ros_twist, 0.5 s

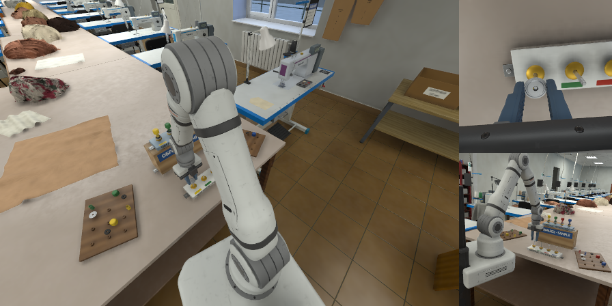R 465 61 87, 0 0 -100, 30 -95 0, 27. Base. Camera -6 113 730, 61 -32 -73, -46 -89 0

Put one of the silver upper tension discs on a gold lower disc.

twist: {linear: {x: 0.000, y: -0.002, z: -0.059}, angular: {x: 0.00, y: 0.00, z: 0.00}}
gripper: {position: 0.016}
cmd_vel: {linear: {x: 0.000, y: 0.000}, angular: {z: 0.000}}
